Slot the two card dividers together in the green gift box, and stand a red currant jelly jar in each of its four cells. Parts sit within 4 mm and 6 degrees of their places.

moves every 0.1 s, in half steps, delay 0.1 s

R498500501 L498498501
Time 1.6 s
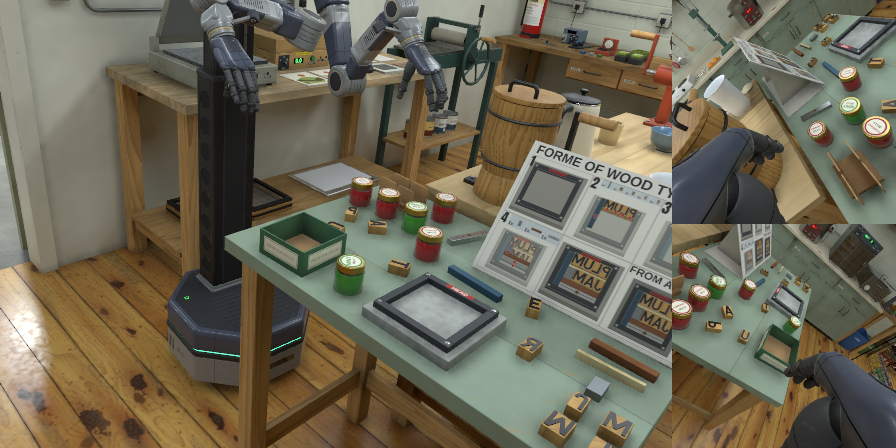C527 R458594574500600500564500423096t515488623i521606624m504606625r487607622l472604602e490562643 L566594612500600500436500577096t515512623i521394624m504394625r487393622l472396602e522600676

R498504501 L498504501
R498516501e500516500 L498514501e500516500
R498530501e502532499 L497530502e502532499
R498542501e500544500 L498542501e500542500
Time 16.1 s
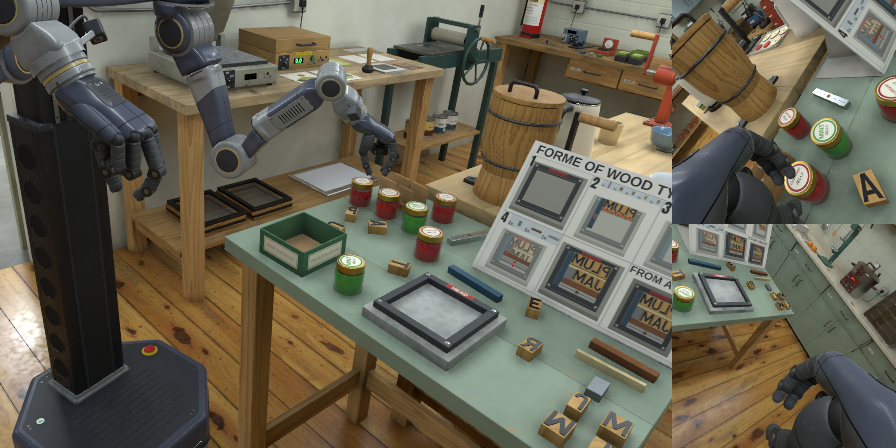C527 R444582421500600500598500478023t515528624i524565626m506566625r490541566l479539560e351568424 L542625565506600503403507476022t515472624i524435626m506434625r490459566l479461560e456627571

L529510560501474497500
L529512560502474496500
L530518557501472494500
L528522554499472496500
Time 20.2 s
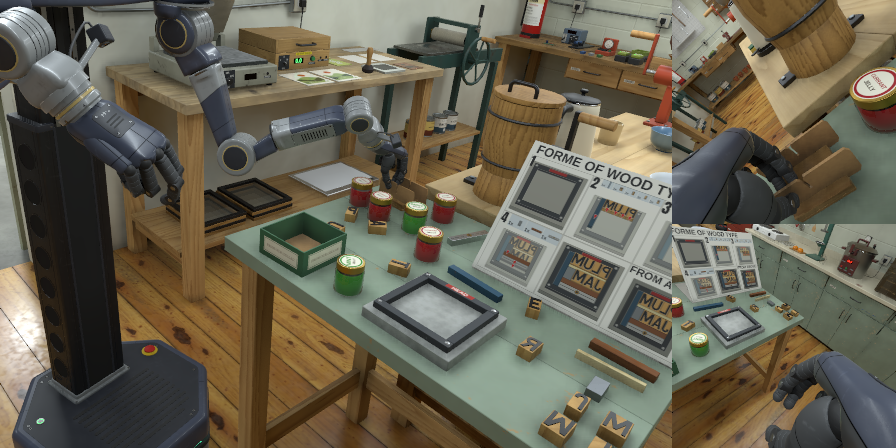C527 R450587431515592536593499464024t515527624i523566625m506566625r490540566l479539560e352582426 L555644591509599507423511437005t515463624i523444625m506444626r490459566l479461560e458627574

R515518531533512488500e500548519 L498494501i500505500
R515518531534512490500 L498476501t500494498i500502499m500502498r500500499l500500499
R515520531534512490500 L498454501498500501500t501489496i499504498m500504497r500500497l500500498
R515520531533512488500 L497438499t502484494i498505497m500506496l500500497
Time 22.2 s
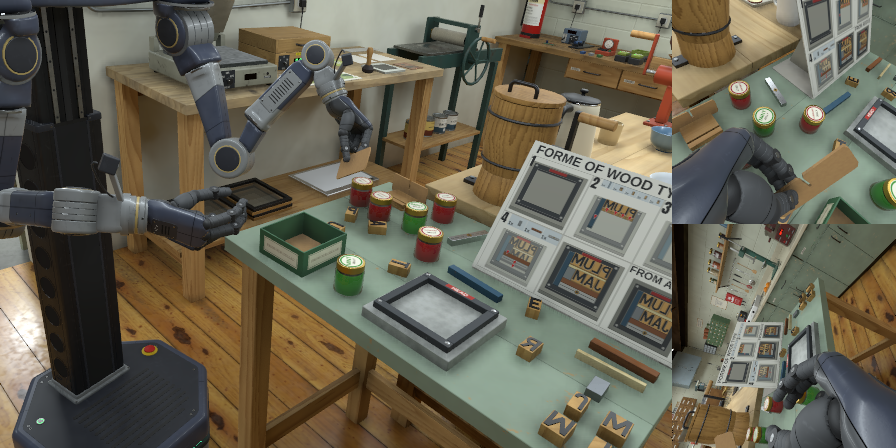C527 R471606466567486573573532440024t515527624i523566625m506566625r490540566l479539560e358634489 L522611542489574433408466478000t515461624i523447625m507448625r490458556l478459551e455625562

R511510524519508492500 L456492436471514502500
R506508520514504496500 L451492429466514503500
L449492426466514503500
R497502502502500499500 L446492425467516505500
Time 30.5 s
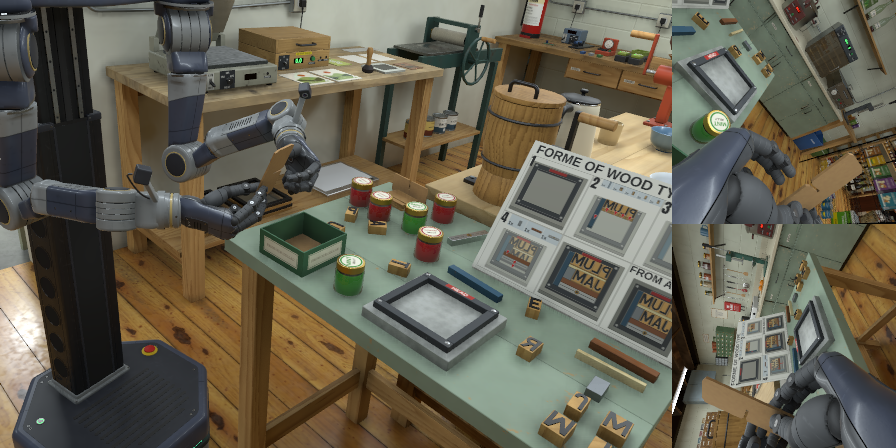C527 R480608481569471566571543444000t515539624i524553625m506552625r490542556l478541551e362635504 L489604493456504410415466540024t515473625i524434626m507434626r490460566l478461559e426635575

R493504478485488495500 L541508571517488496500
R503504491476480492500 L550510580523484495500
R508504497472478490500 L552512583527482494500
R510504501472478490500e522498445 L552512583530482495500
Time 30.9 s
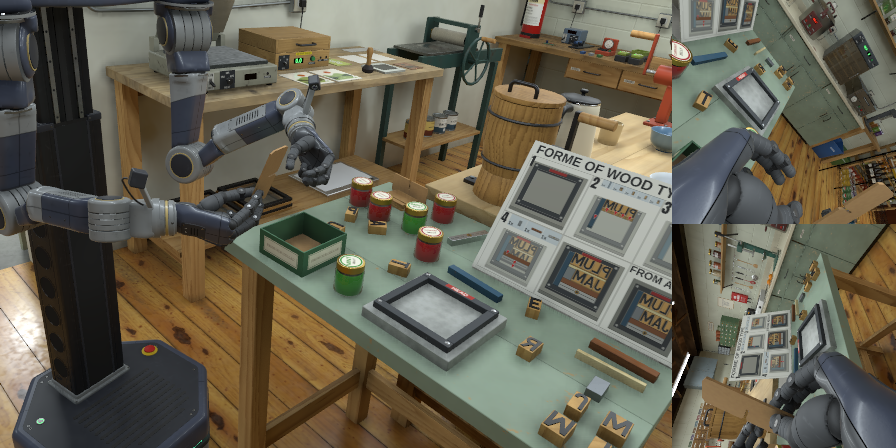C527 R478609477562476574577534446000t515539624i524553625m506552625r490542556l478541551e364635497 L499606507464516408411464528024t515473625i524434626m507434626r490460566l478461559e429634572

R511504502473478491500 L552512583527482494500
R511502502473478491500 L552512583527482494500
R510502501472478490500 L550512584528482496500
R511504502472478490500 L551512581528480496500
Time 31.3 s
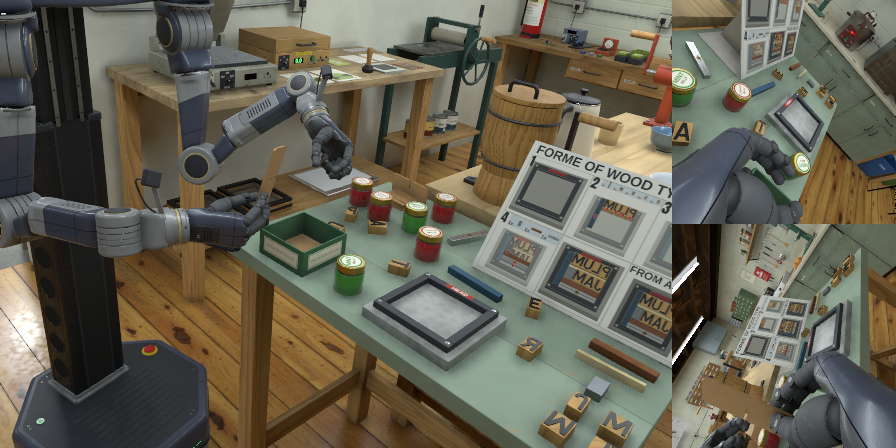C527 R480610478547490587587517455000t515539624i524553625m506552625r490542556l478541551e369634485 L511610526478536409407464508024t515473625i524434626m507434626r490460566l478461559e437632568

R511504502472478490500 L551514581529480493500
R511502502472478490500 L551514581529482493500
R512502504473478491500 L551512581527482494500
R512502504473478491500 L552512580527480494500e537486495
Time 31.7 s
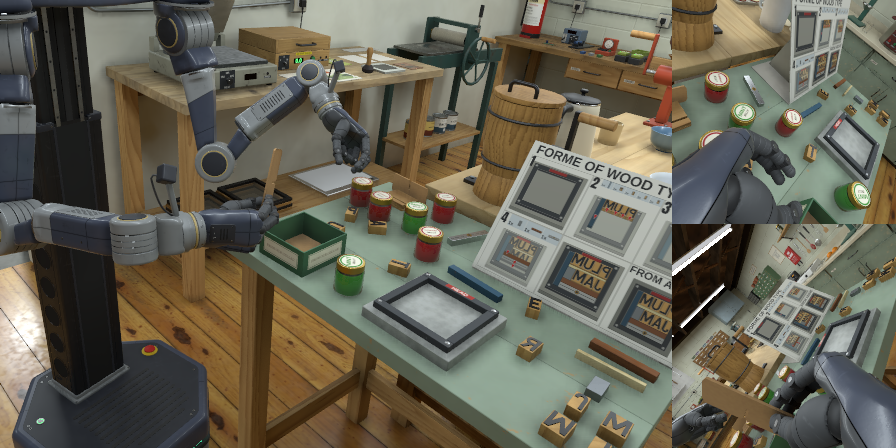C527 R483612478531506595595502469000t515539624i524553625m506552625r490542556l478541551e375631473 L523614544493556417406468486024t515473625i524434626m507434626r490460566l478461559e447630567

R510502505472478490500 L551514579529480493500
R509502503472478490500 L551514579530480495500
R510502505472478490500 L551514581528480496500
R512502504472478490500 L551512581527480494500
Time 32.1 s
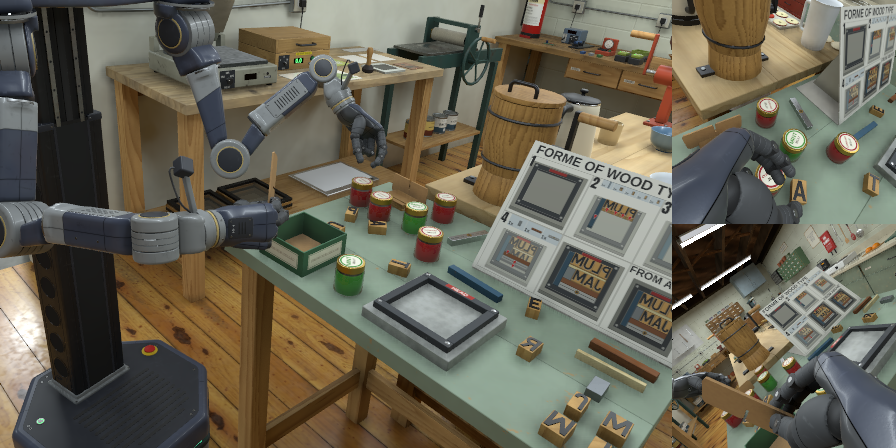C527 R485614479516525596599490486000t515539624i524553625m506552625r490542556l478541551e382626463 L536618562506572431409477467024t515473625i524434626m507433626r490460566l478461559e454627567

R512502504473478491500 L551514579529480493500
R510502505473478491500 L553516578529480493500
R509504506472478490500 L552520576527480494500
R509504506472478490500 L549526575529480493500
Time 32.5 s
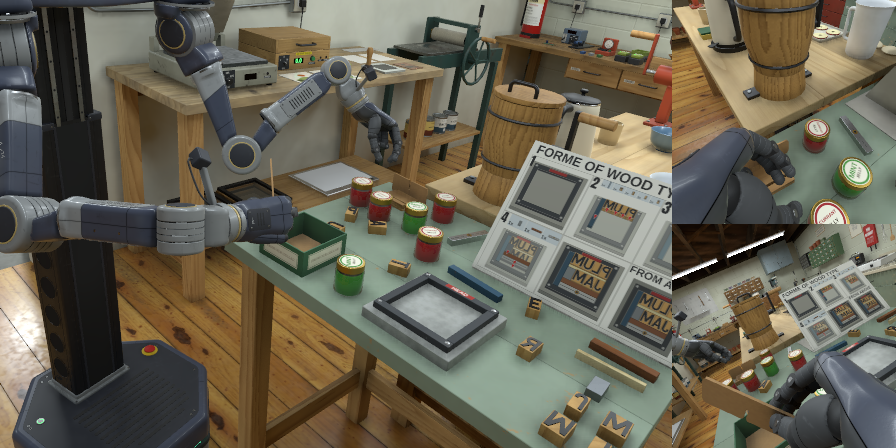C527 R488615480502544590598482506000t515539624i524553625m506552625r490542556l478541551e390619456 L548622581518585450414489450024t515473625i524434626m507433626r490460566l478461559e460625570

R510502508472478490500e535462473 L546536570529480493500
R509502506472478490500 L543546563527480494500
R509502506472478490500 L532544546523484495500
R509502506472478490500 L520536530516490495500
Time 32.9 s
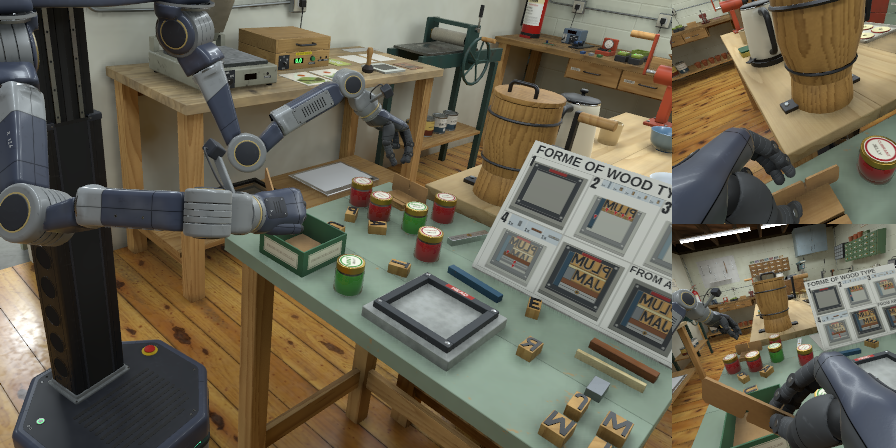C527 R490617481492562578594478527000t515539624i524553625m506552625r490542556l478541551e398611450 L559630597527592472422504437024t515473625i524434626m507433626r490460566l478461559e462624572

R510502508472478490500 L510522515509494496500
R509502506472478490500
R507504507472478490500
R507504507473478491500
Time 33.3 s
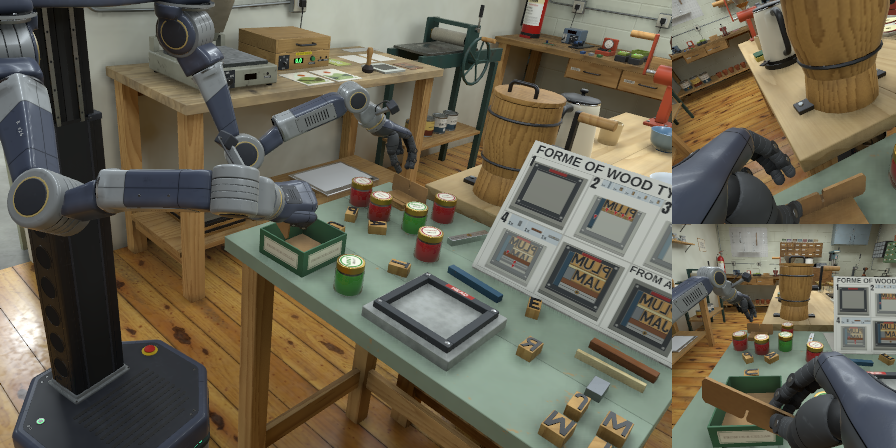C527 R492618481485578560585479548000t515539624i524553625m506552625r490542556l478541551e405604448 L563636602530593481425511434024t515473625i524434626m507433626r490460566l478461559e460625573

R507504507473480491500
R508504509472480490500
R506502506477482491500
R502500503484488494500
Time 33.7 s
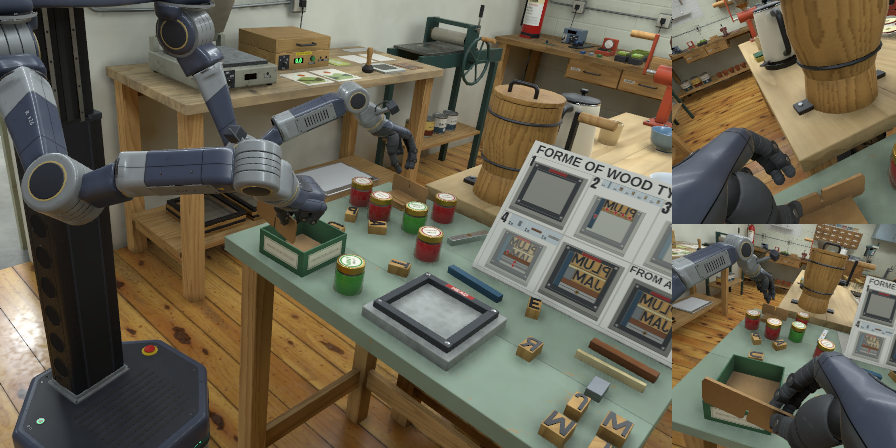C527 R494620482483590540575486565000t515539624i524553625m506552625r490542556l478541551e411598448 L563636602530593481426511434024t515473625i524434626m507433626r490460566l478461559e460625573

R499500503492494498500
hold
hold
hold
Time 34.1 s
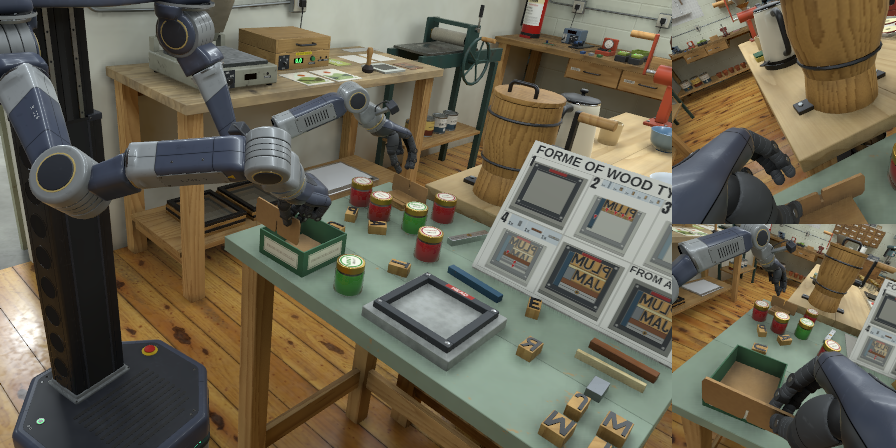C527 R495621483483593532571489570000t515539624i524553625m506552625r490542556l478541551e413596449 L563636602530593481426511434024t515473625i524434626m507433626r490460566l478461559e460625573

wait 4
L496514501
L493532500
L493540500
L494534502499498498500
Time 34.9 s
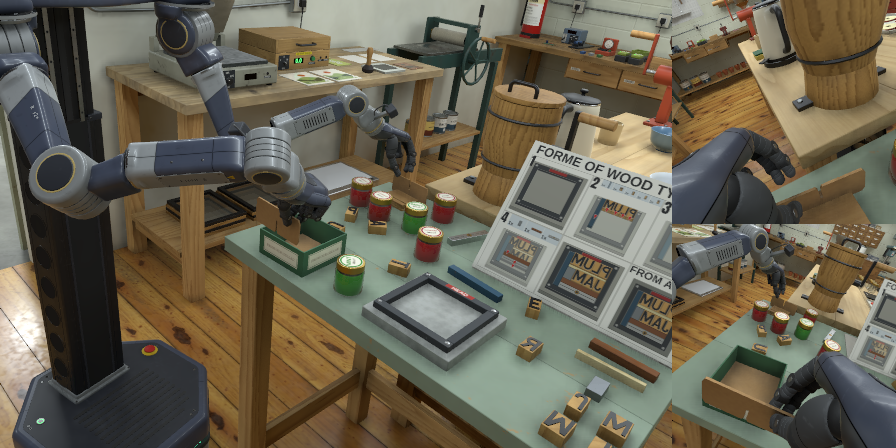C527 R495621483483593532571489570000t515539624i524553625m506552625r490542556l478541551e413596449 L562639602530593481426511434024t515473625i524434626m507433626r490460566l478461559e458626573

L497520502
R497500499
L497498499
hold
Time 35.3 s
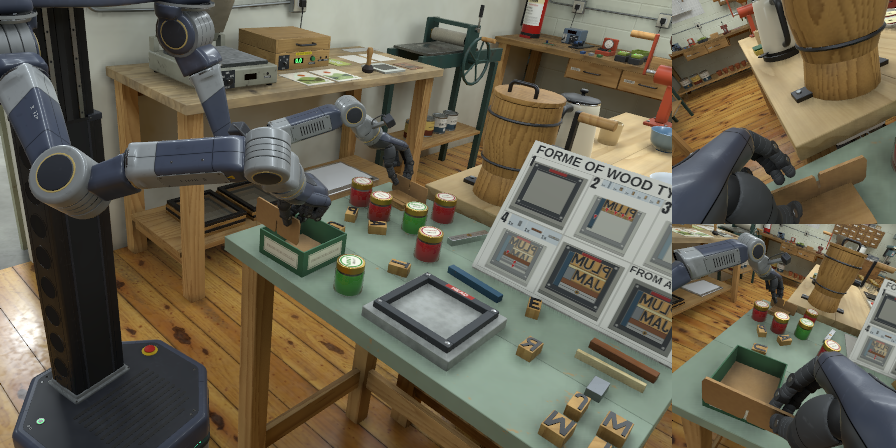C527 R495621482483593532571489570000t515539624i524553625m506552625r490542556l478541551e413596449 L562644602531593481426511433024t515473625i524434626m507433626r490460566l478461559e456628574

Lt500495500i500506500m500505500
Lt500494500m500506500
Lt500494500i500507500m500506500
Lt500494500i500507500m500506500
Lt500495500i500507500m500506500
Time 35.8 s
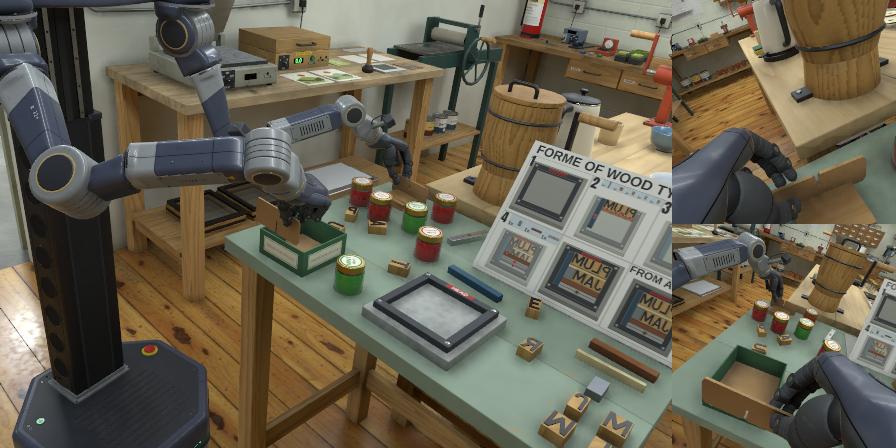C527 R495621482483593532571489570000t515539624i524553625m506552625r490542556l478541551e413596449 L562644602531593481426511433013t515467625i524439626m507439626r490460566l478461559e456628573

Lt500495500i500507500m500506500
Lt500494499i500506499m500506499
Lt500494499m500505499
Lt500496499i499504499m500502499
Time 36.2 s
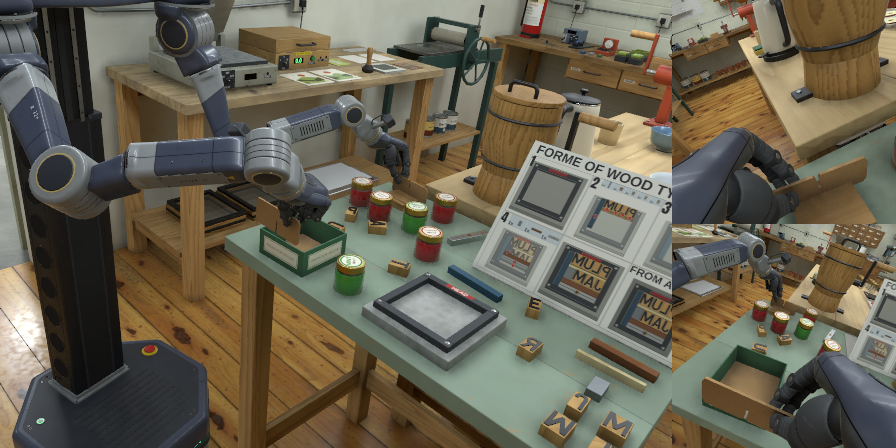C527 R495621482483593532571489570000t515539624i524553625m506552625r490542556l478541551e413596449 L562644602531593481426511433001t515462625i524447626m507446626r490460566l478461559e456628574

Lt501491497i498505498m499503498r500499498l501500499
Lt502486495i497508497m499505497r500500497l501500497
Lt502485494m499506497
Li498509497m500507497r500500497
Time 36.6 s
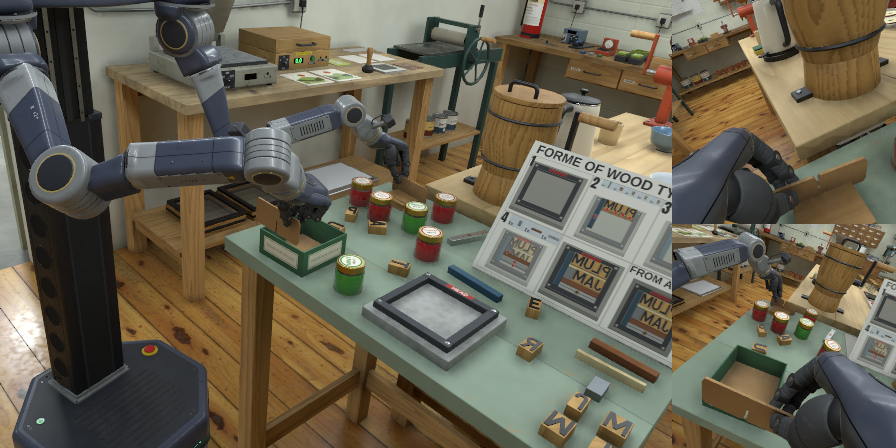C527 R495621482483593532571489570000t515539624i524553625m506552625r490542556l478541551e413596449 L562644602531593481426511433000t515461625i524448626m506447625r490460564l479460558e456628574

Lr500500497l501500498
Ll501499498
Lt502485495m499506497r500500497l500499498
hold
Lr500500497l500500498
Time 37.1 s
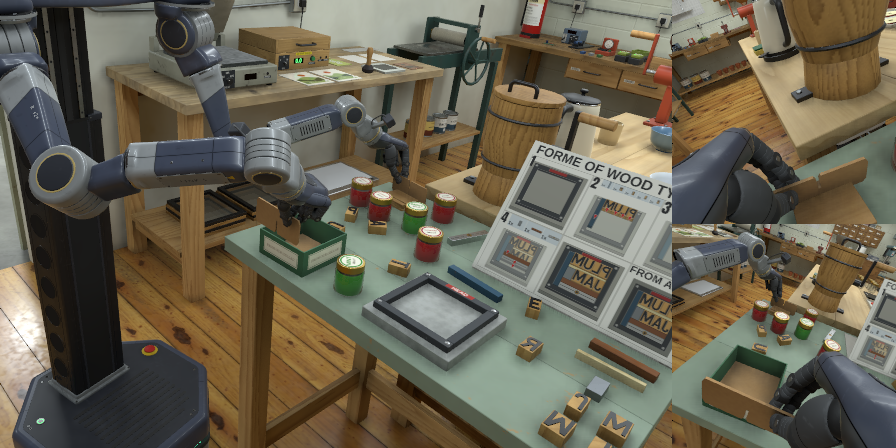C527 R495621482483593532571489570000t515539624i524553625m506552625r490542556l478541551e413596449 L562644602531593481426511433000t515461624i524449626m507448625r490460560l479460554e456628574

hold
Lr500499498l500499498
L497494499
L497474499
L495452496500504500500r499499499l500499499
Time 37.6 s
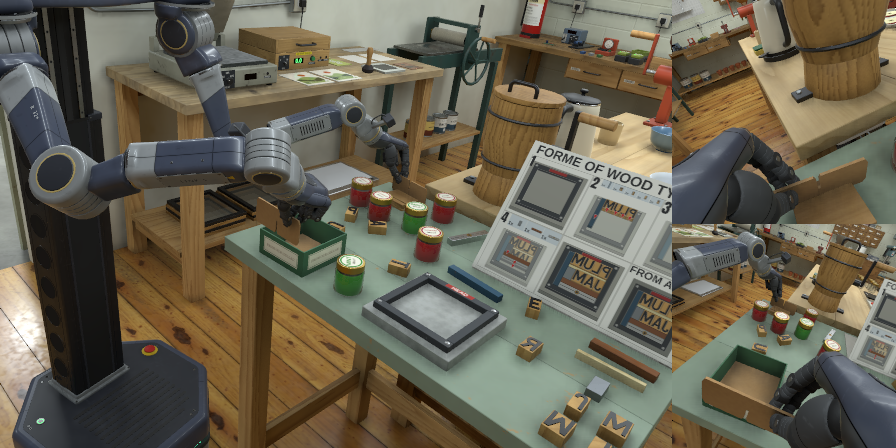C527 R495621482483593532571489570000t515539624i524553625m506552625r490542556l478541551e413596449 L562643602531593481426511433000t515461624i524448626m506447625r491459557l479459552e456628573

L485436481500514500500
L471428464500526500500
L466430451500534500500r500498499
L461440444500536500500
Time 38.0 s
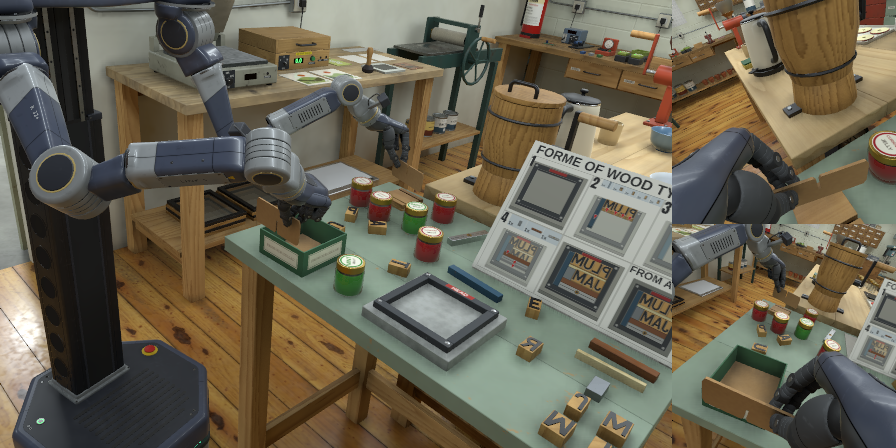C527 R495621482483593532571489570000t515539624i524553625m506552625r490542556l478541551e413596449 L558629596528593477418511444000t515461624i524449626m506447625r490458556l478458551e458626573

L457454437500536500500
L453468432500538500500
L450484427500538500500
L447494422500536500500
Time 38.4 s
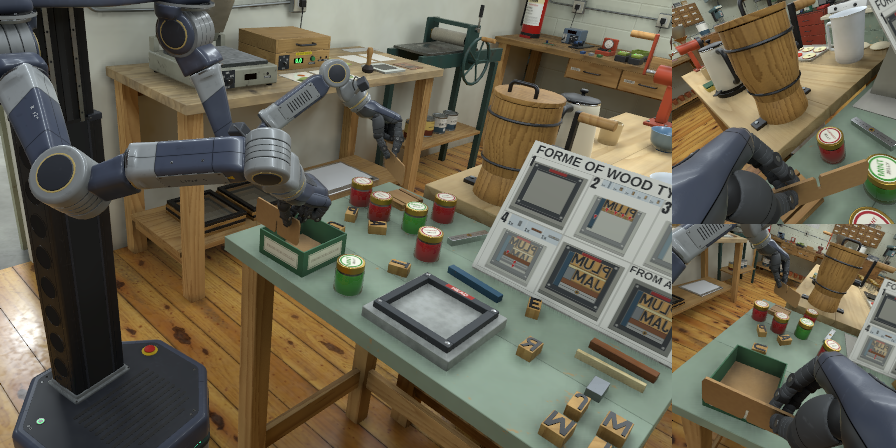C527 R495621482483593532571489570000t515539624i524553625m506552625r490542556l478541551e413596449 L549621582521593471406512468000t515461624i524449626m506447625r490457556l478458551e457627573

L446498421500536500500
L448498420498538501500
L449500421498538501500
L447500422500536500500
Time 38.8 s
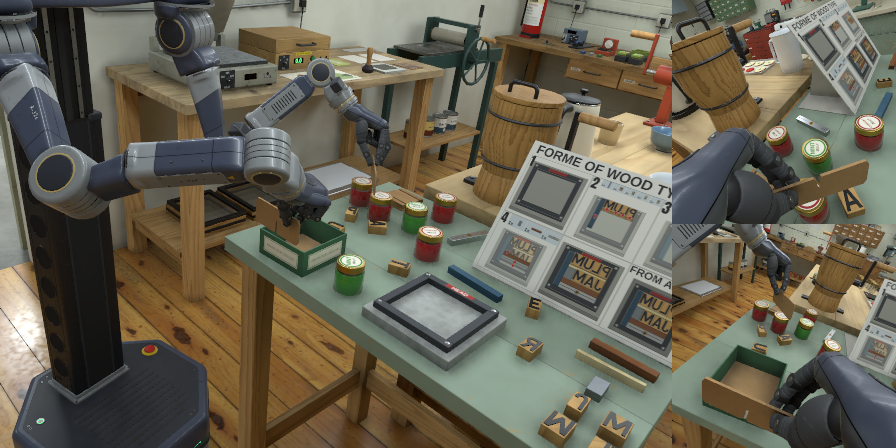C527 R495621482483593532571489570000t515539624i524553625m506552625r490542556l478541551e413596449 L537620564512593466401512496000t515461624i524449626m506447625r490457556l478458551e451630573

L447500422500536500500
L447498422498536501500
L446498421498536501500
L449500421500536500500
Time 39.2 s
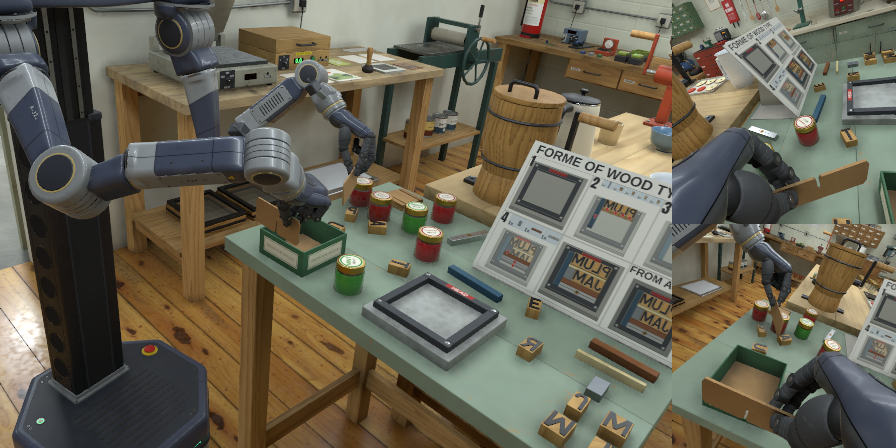C527 R495621482483593532571489570000t515539624i524553625m506552625r490542556l478541551e413596449 L525621547503593464403512523000t515461624i524449626m506447625r490457556l478458551e446631573

L450504423500538500500
L449510426500538500500
L451520429500536500500
L455528434500534500500
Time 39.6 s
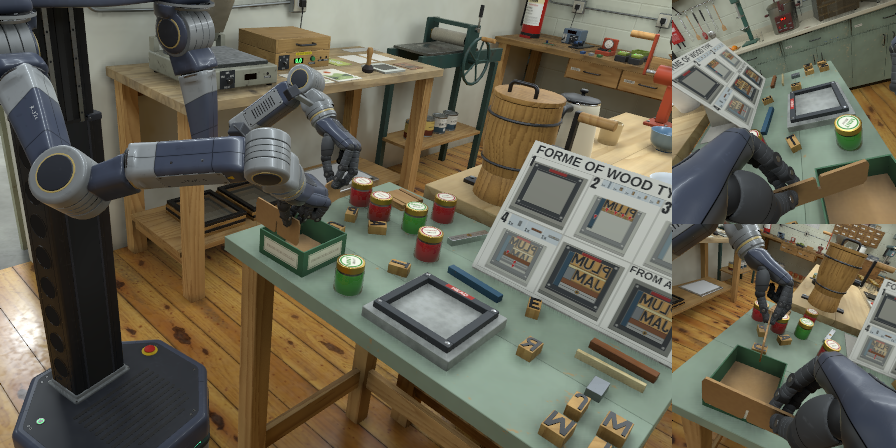C527 R495621482483593532571489570000t515539624i524553625m506552625r490542556l478541551e413596449 L514622530493593465414512549000t515461624i524449626m506447625r490457556l478458551e443632572

L463528448498528501500
L476522463498518501500
L486512483500510500500
L495504496
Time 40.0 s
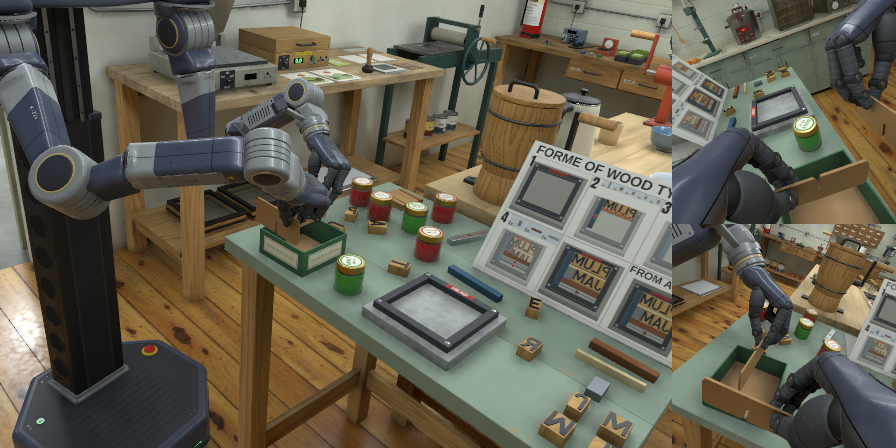C527 R495621482483593532571489570000t515539624i524553625m506552625r490542556l478541551e413596449 L507628520486593467424511564000t515461624i524449626m506447625r490457556l478458551e440633573

hold
hold
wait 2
L501504502501496504500
L503508501501492509500
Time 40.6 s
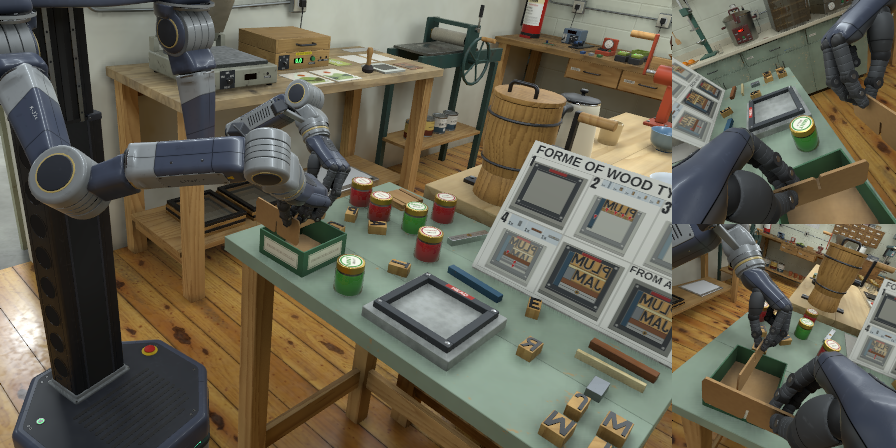C527 R495621482483593532571489570000t515539624i524553625m506552625r490542556l478541551e413596449 L507628519486593467424511564000t515461624i524449626m506447625r490457556l478458551e440633573

L500512500501494509500
R498498504 L498516501501496504500
R505502516499498498500 L498520501
R514506532 L498524501
